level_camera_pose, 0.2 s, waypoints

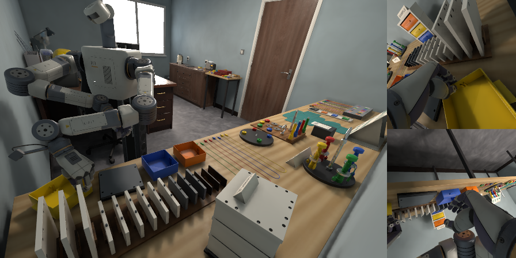R -315 404 726, 46 -1 -89, 63 71 32, 27, tips 15 26 125, 21 67 125, 4 68 125, -12 69 122, -28 71 109. L -353 486 444, 0 100 -1, -92 1 38, 0, tips 15 -40 124, 23 -52 126, 6 -53 125, -10 -40 62, -21 -40 56. Base. Camera 1314, 4 44 90, 100 -8 0
R421601432546499411563571532027t500500500i500500500m500500500r500500500l500500500 L412622361500600499408501538000t500500500i500500500m500500500r500500500l500500500 B500500500

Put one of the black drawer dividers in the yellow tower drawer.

Rm500500499 L409621357500600499421501561000t503477489i497513495m499511495r500500496l500500497
